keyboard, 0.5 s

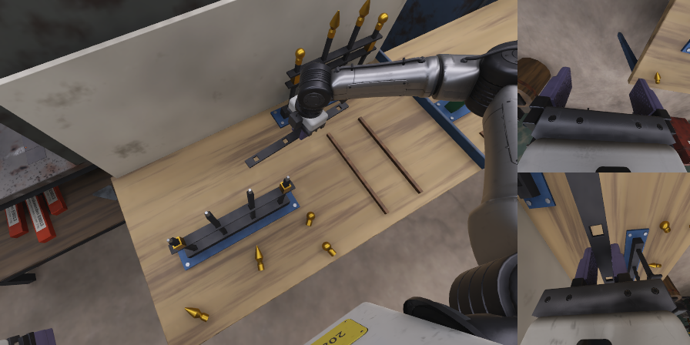R 123 598 367, 0 100 -1, 56 -1 -83, 25. L -471 578 -162, 0 100 0, 87 0 50, 94. Base. Head -30 69. Camera 815, 0 93 37, 100 0 0

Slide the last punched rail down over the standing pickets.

R> a77 r61 s61 e1 x25
